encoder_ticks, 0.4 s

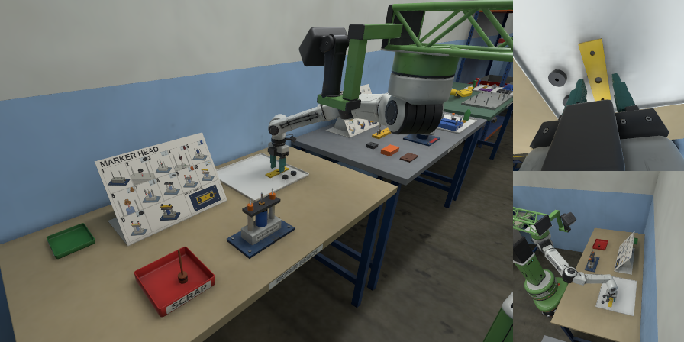R joints 31 81 -112 68 89 -66 -60, 959 -53 833, 0 0 -100, 99 15 0, 48. Torso joints 464. Base. Camera -83 773 1484, 74 -50 -45, -56 -83 0
2405,2964,775,2817,3064,1296,1362,48,464,0,0,2048

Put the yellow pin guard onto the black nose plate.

2396,2945,774,2792,3056,1304,1352,48,464,0,0,2048
